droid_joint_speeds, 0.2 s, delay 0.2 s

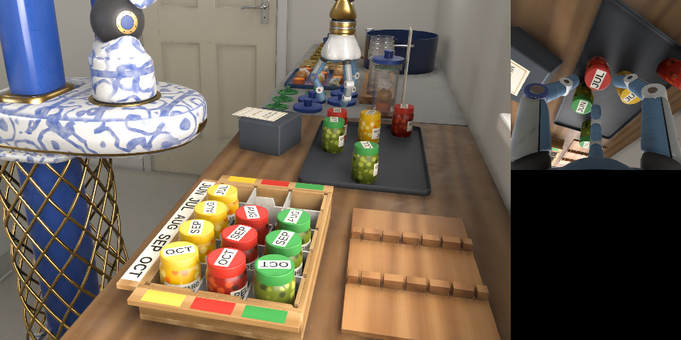R joints -49 43 -38 94 31 55 3, 520 191 114, -1 -1 -100, 100 -5 -1, 58, tips 0 -37 147, 32 19 147, -32 19 146. Torso joints 581. Base. Camera 612 -1012 427, -22 89 -39, 97 24 0

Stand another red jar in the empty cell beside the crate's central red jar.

[0.00, 0.00, 0.00, 0.00, 0.00, 0.00, 0.00, 0.59, 0.000, 0.000, 0.000, 0.000, 0.000, 0.000, 0.000, 0.000, 0.000, 0.000, 0.000, 0.000, 0.00]
